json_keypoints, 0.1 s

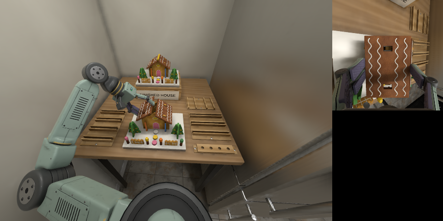R 653 108 137, 18 -57 -80, -3 -82 57, 91. Base. Head 0 43. Camera 239 0 503, 73 0 -68, 0 -100 0
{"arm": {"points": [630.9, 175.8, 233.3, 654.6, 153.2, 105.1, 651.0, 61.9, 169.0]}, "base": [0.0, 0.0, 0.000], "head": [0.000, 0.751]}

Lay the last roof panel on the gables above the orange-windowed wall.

{"arm": {"points": [630.0, 173.3, 229.1, 654.9, 149.8, 101.7, 650.7, 60.3, 164.4]}, "base": [0.1, 0.0, 0.000]}
